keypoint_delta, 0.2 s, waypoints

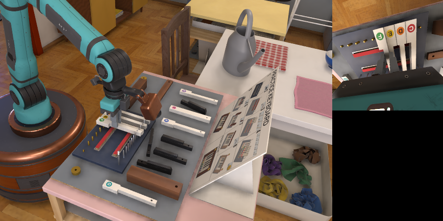R -119 666 717, 0 100 0, 36 0 93, 11. Camera 731, 5 64 76, 100 -8 0

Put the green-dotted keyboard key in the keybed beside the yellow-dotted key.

R500501500496499490503499509
